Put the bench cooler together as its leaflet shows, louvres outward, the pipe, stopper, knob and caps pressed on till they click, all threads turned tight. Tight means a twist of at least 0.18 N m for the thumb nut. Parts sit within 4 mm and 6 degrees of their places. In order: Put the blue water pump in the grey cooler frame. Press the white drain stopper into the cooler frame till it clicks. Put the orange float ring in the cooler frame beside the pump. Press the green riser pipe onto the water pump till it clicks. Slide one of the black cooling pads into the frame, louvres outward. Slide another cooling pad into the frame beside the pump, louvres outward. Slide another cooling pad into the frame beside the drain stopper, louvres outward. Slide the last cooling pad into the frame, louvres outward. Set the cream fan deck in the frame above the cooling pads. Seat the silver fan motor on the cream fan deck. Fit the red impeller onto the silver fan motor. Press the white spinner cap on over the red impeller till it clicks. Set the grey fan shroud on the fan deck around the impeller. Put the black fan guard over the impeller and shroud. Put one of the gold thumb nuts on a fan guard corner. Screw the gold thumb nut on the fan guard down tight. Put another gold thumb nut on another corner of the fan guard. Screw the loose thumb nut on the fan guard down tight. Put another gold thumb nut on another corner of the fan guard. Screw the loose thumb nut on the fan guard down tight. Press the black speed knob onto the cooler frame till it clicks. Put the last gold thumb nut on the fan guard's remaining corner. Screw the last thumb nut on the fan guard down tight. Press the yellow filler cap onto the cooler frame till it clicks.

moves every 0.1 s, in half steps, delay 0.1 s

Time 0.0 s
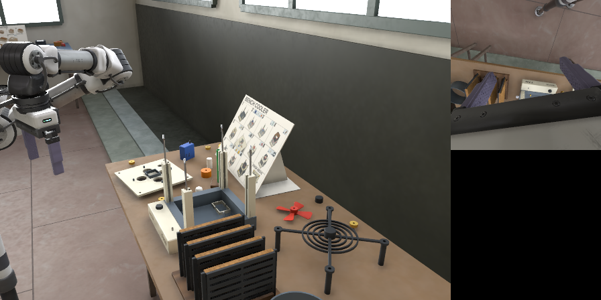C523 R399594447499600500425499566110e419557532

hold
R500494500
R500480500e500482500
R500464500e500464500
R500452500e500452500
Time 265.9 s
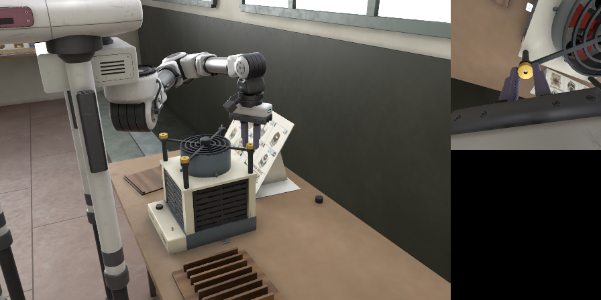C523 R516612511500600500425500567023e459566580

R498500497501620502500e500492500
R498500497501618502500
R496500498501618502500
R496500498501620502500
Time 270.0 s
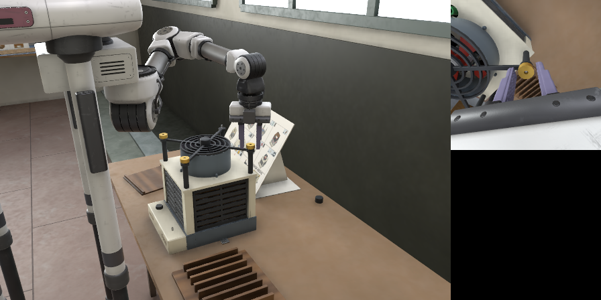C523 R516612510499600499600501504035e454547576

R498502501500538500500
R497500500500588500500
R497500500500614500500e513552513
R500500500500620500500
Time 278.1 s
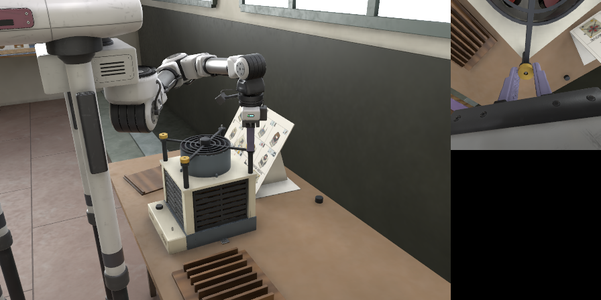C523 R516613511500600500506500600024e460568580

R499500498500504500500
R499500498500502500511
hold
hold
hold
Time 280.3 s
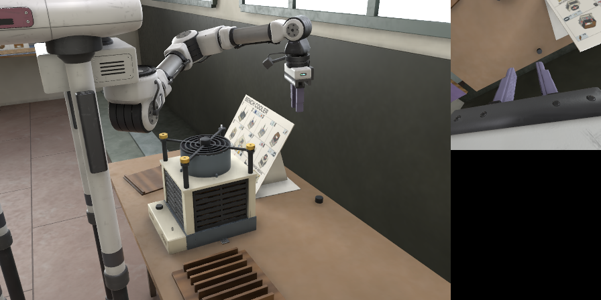C523 R557594536507600501475501597035e472550572

R583574547508434484500
R572584543509432483504
R557596537510432484500
R544606529512434486500
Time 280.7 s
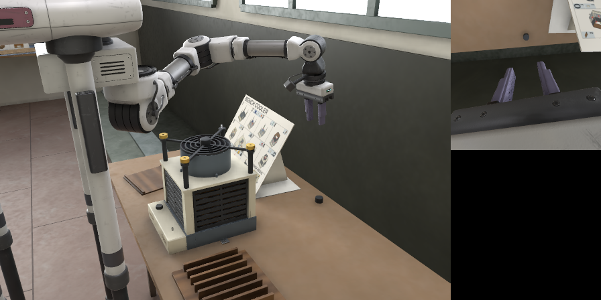C523 R572610545513598512434500575039e480555570

R532616521513438487500
R522620515513444490503
R514622512511456494500
R509620508508468497500
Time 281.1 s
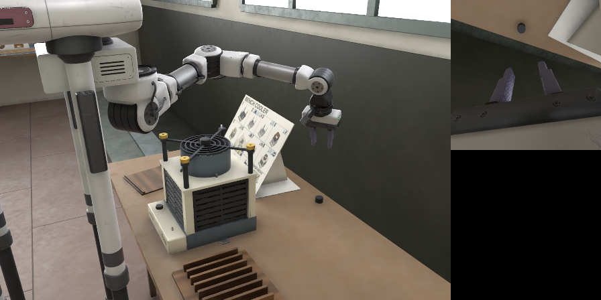C523 R577634549511596525410499544042e488563568

R507620505505482496500
R504620502
R503612500
R501600502500500500503
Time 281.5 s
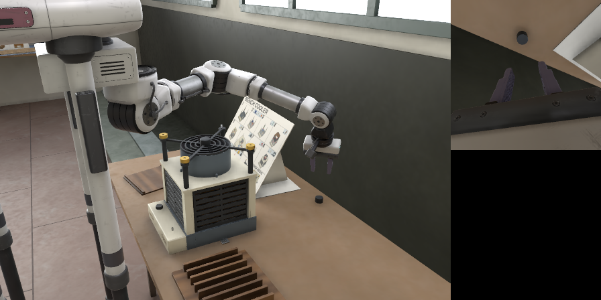C523 R578658550510596528407500537042e492575566

R500574500
R499548498
R500520500
R500506500
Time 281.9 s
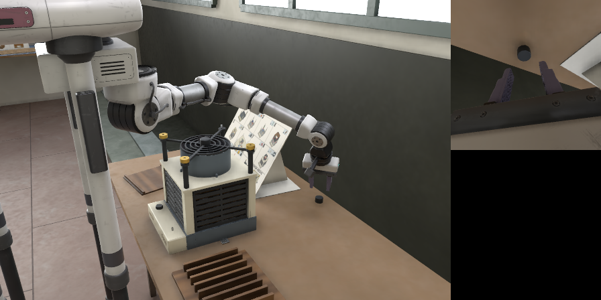C523 R578669550510596528407499536045e494581565

hold
hold
R500500500
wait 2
R500512500
R501526502
R501542502
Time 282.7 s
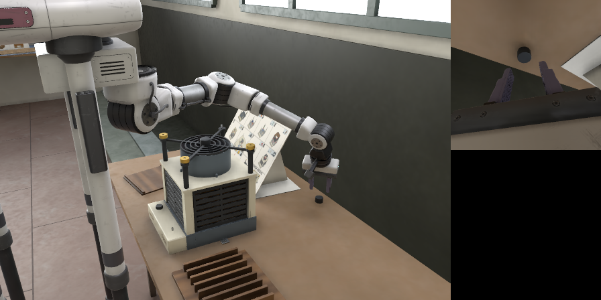C523 R578672550510596528407500537045e494583565

R500550500
R500544500
R500532500
R500516500
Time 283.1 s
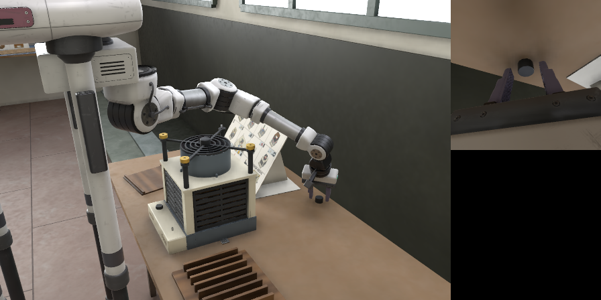C523 R578680550510596528407499536045e495587563

hold
hold
R500500500499500498470
hold
hold
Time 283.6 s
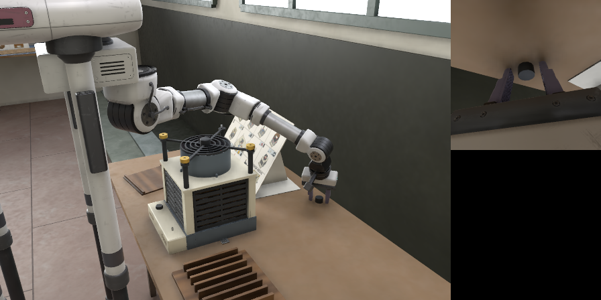C523 R578681550511596527407500536045e495588563

hold
hold
hold
R500498500
R500488500e497500502
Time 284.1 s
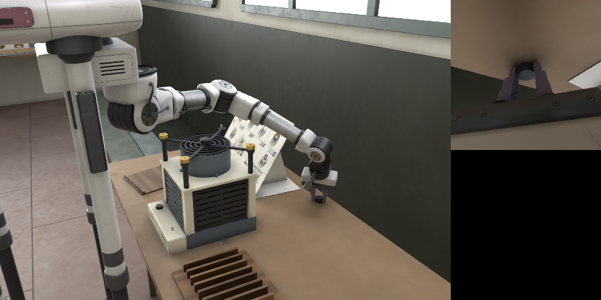C523 R578681550511596527407500536026e495588563

R500474497500502500500
R497458490500508500500
R494444479501512502500
R489430457501516502500
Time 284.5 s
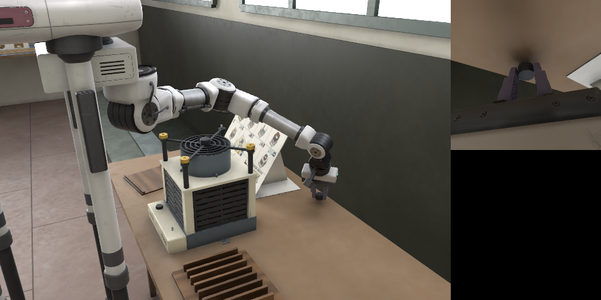C523 R578675548512596527408500540026e493584565

R483424440500518500500
R477424426500520500500
R477428419500518500500
R476434412498518501500
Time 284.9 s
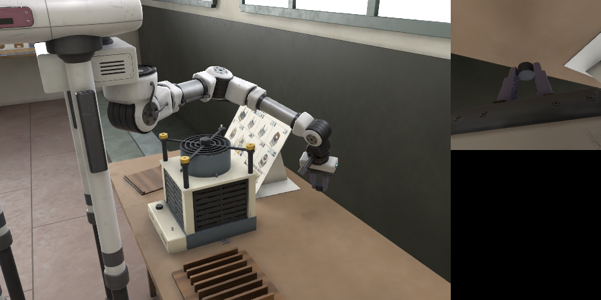C523 R574659536516595526414500551026e492574566

R474438409498516501500
R474440409501516502500e516472488
R473442407501516502500e521474481
R474444406498516501500
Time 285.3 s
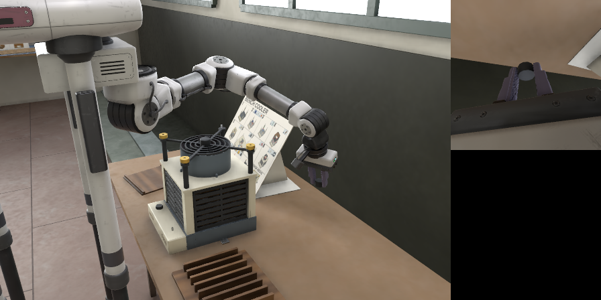C523 R569646518519595524421500561026e495567563

R473446404498516501500
R473448404500514500500
R470450404500514500500
R472450403500514500500
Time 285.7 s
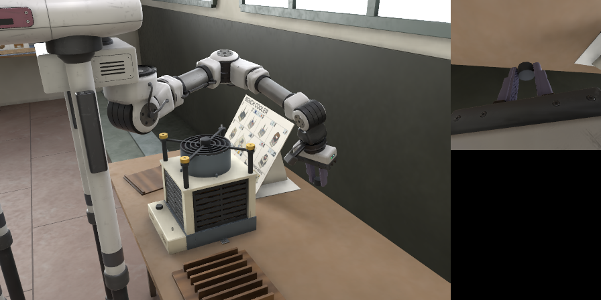C523 R563635498521595522428500569026e501561557

R472450403500514500500
R472450403498514501500
R472452403498514501500
R472452403500514500500
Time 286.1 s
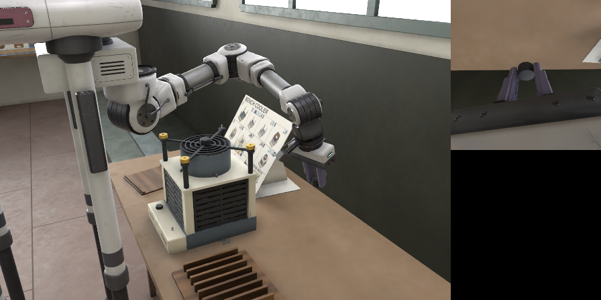C523 R557625479523595519435500576026e509555547

R470454401500514500500
R470454401500514500500
R470454401501512502500
R472454400500512500500
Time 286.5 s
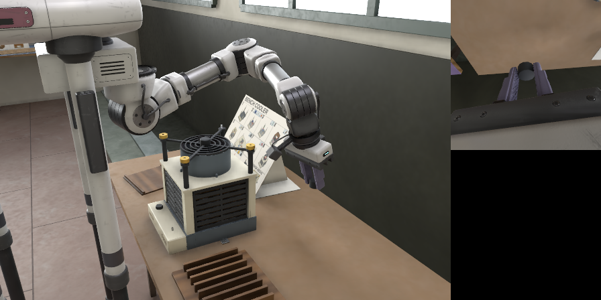C523 R551615459525595517443500582026e516550533

R472456400500512500500
R470456401498514501500e528486419
R472456403500514500500
R473460407500512500500
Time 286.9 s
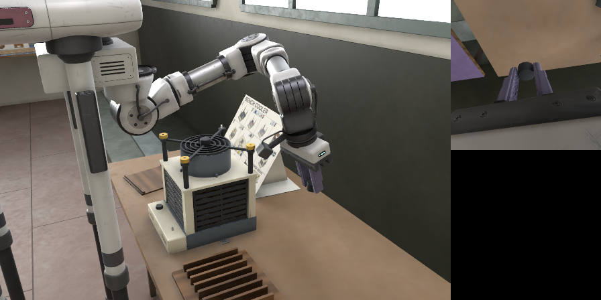C523 R545606438526595515451499587026e522546517

R476466417500510500500
R481474441498508501500
R490484465
R495492484499502498500
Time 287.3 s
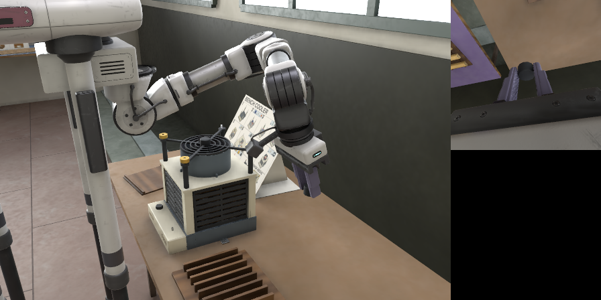C523 R541599424526595514457499590026e524543505

hold
hold
hold
hold
hold
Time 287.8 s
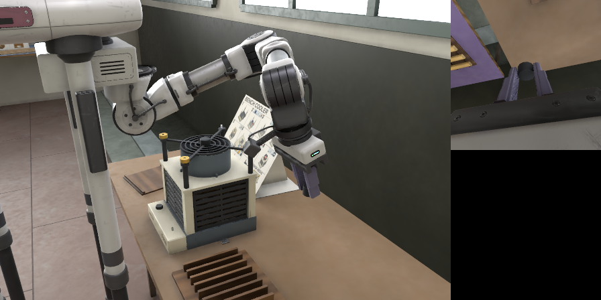C523 R541599422527595513457500590026e524543504

B499501500
B498504500
B496508500
B495513500
B492517500
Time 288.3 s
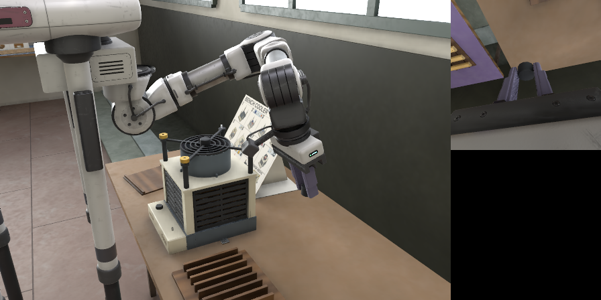C523 R539599424527595513457499590026e521543506

B491521500
B489525500
B487529500
B485533500
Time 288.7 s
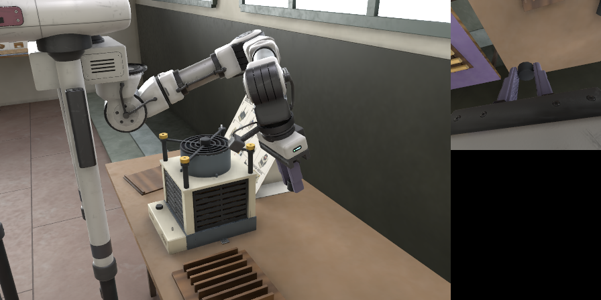C523 R531599430527595513457500590026e513543513

B484536500
B483538500
B482540500
B481543500
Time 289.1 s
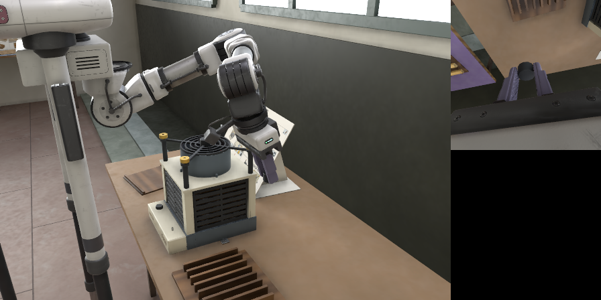C523 R519599441527595513457500590026e500543524

B480545500
B480546500
B480546500
B479546500
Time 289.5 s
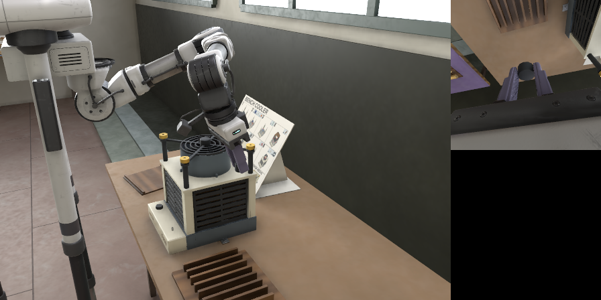C523 R503599454527595513457500590026e484543538

B479546500
B479546500
B480546500
B481544500
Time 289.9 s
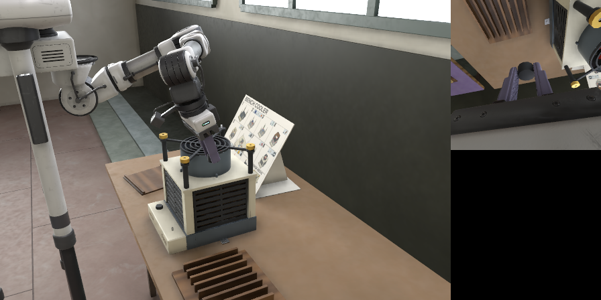C523 R487599467527595513457500590026e468543551

B481542500
B482540500
B483537500
B485534500
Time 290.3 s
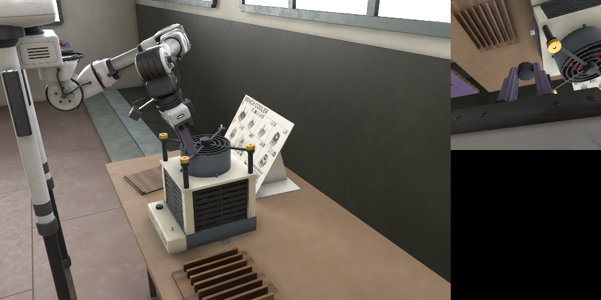C523 R473599479527595513457500590026e454543562

B486531500
B488528500
B490524500
B491519500
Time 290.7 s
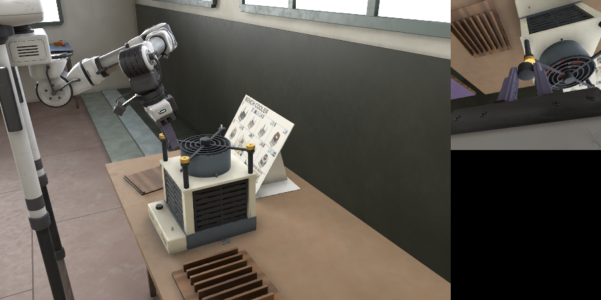C523 R462599488527595513457500590026e445543571

B493515500
B495511500
B497507500
hold
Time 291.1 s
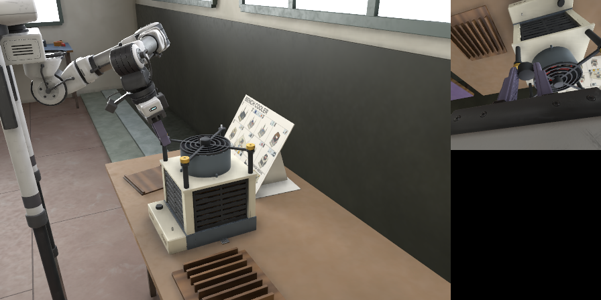C523 R457599492527595513457500590026e440543574

hold
hold
hold
hold
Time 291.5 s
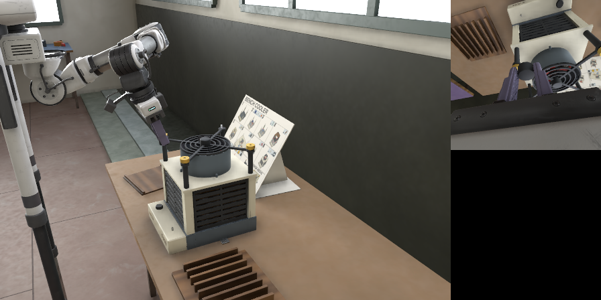C523 R457599492527595513457500590026e440543574

R495500497
R490504490
R480522480
R471544472
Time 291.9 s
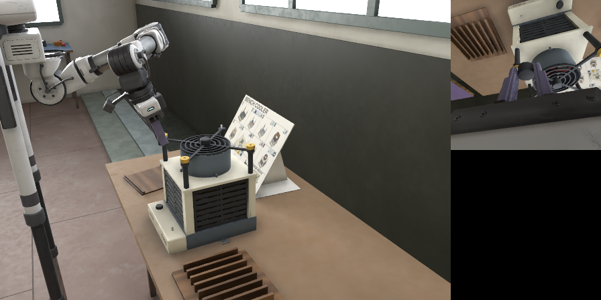C523 R456599491527595513457500590026e441543572

R464568467
R463582466
R468594472
R477600480
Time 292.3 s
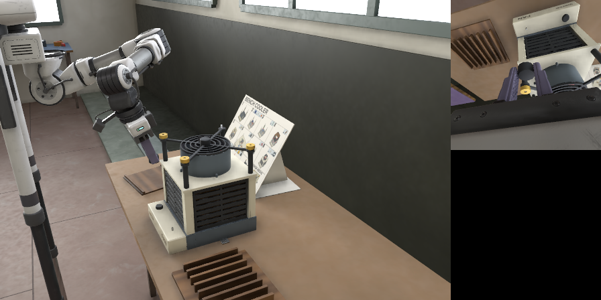C523 R449614484527595514457499590026e444550564

R485606491
R496606501
R510602513
R521598524
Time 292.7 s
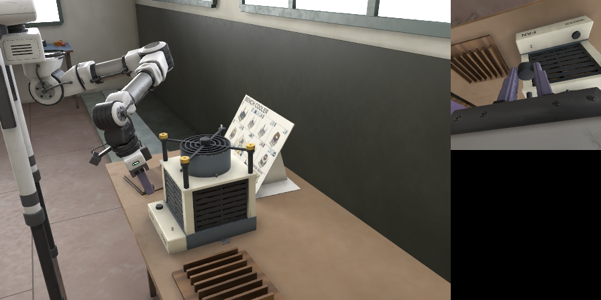C523 R446635483527595514457499590026e446560562

R533592535
R539584540
R537572534
R528560526
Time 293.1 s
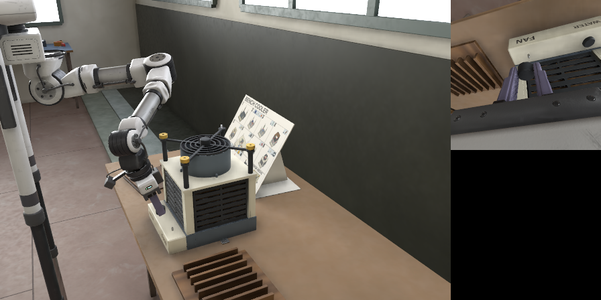C523 R453654490527595513457499590026e447569567

R514546514
R505530506
R501516502
hold
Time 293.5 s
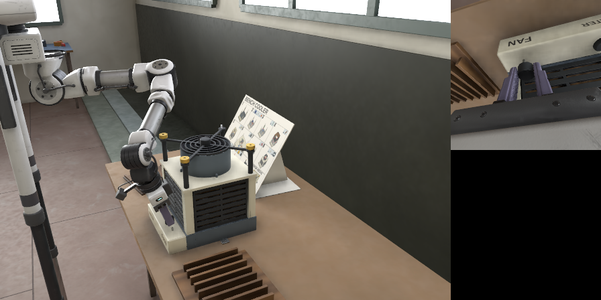C523 R455662492527595513457500590026e448572568

hold
hold
R506500501
R510504500
R510510500
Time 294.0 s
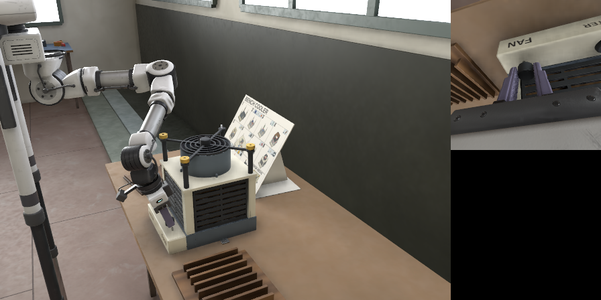C523 R456663492527595513457500590026e447572568

R504514499
R500516500
R500518500
R500520500
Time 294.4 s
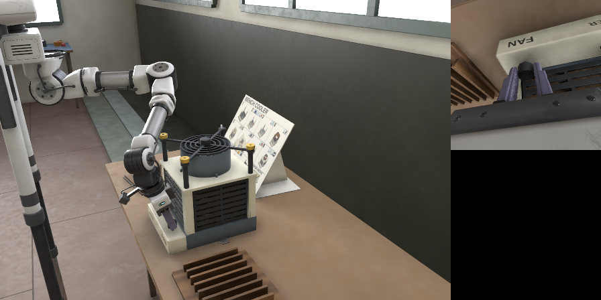C523 R457666492527595513457500590026e448574567

R500520500
R499518498
R500520500
R500522500
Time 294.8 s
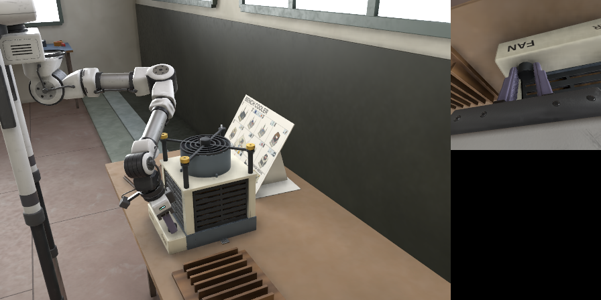C523 R457668492528595513457500590026e448576566

R500518500e499516506
R500506500
R498494501
R498492501
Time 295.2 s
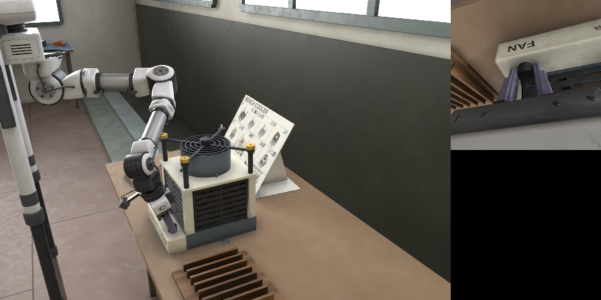C523 R457668492527595513457500590026e448576567

hold
R500492500
hold
R500492500500500500510
hold
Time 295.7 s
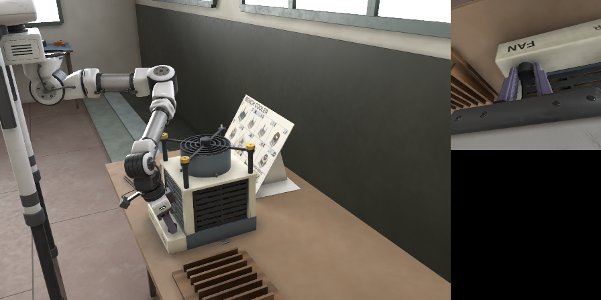C523 R457668492527595513457500590026e448576567

hold
hold
hold
hold
R500500500
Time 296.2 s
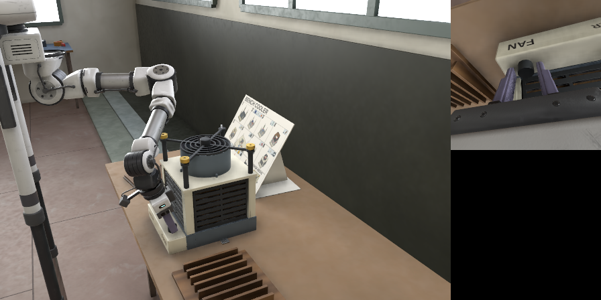C523 R457667492527595513457500590036e448576568

R498488501
R498472501
R493460508
R485450517
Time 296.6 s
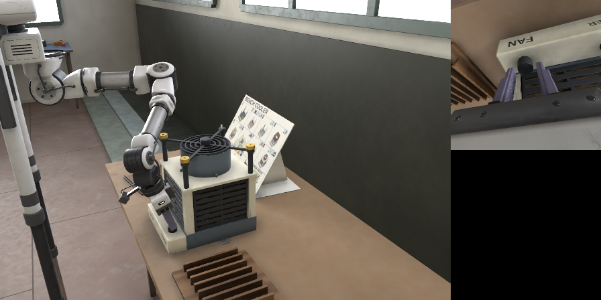C523 R457662493527595513457500590036e447573569

R470438534
R456428547
R446424560
R440424565
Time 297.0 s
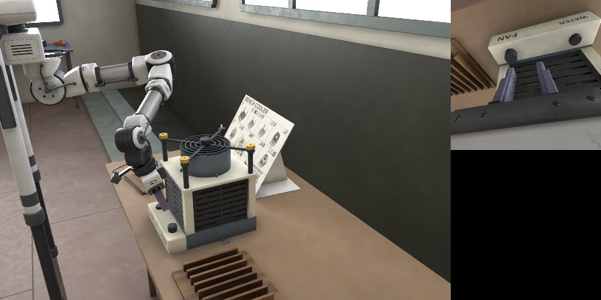C523 R449648502527595512457501590036e445563579

R438426569501494502500
R439428571500488503500
R443430576500478503500
R449432584499470506500e458464579
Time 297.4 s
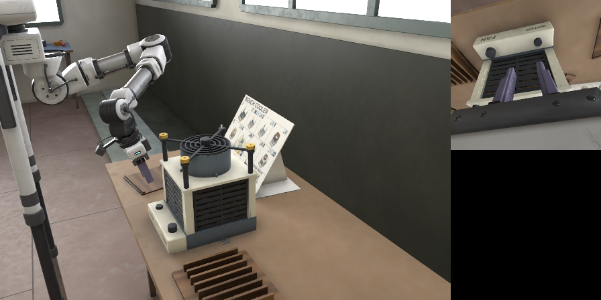C523 R436633516526596514450501587036e438552593

R462440594499462506500
R476450603498458504500
R497464609498454504500
R515476613497450505500
